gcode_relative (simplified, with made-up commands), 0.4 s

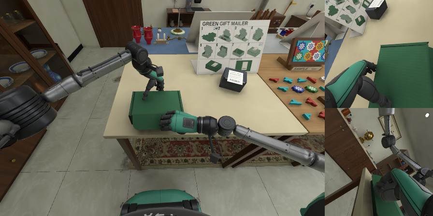R 386 -26 851, 39 55 -74, -6 81 58, 0, tips 14 47 122, 22 51 126, 4 52 125, -13 56 121, -27 52 109. L 562 16 872, -18 21 -96, -63 72 28, 96, tips 17 9 124, 20 -104 125, 4 -102 125, -13 -103 122, -27 -99 105. Base. Head -3 43. Camera 139 -3 1282, 63 -4 -77, -5 -100 1

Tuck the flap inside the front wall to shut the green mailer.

T1 G91 G1 X-19.5 Y1.4 Z38.9 A0.6 B-5.6 C-3.8 S0.0
T1 M100 (thumb) -2.2 -14.3 4.3
T1 M100 (index) 1.0 9.3 3.0
T1 M100 (middle) -0.8 5.0 1.5
T1 M100 (ring) 0.0 0.0 1.1
T1 M100 (little) -0.7 2.6 0.5
T2 G91 G1 X4.3 Y-2.3 Z8.9 A7.2 B5.7 C-1.1 S94.5
T2 M100 (thumb) -1.4 0.0 -0.2
T2 M100 (index) 0.7 1.6 0.2
M100 (base) 0.4 0.0 0.0
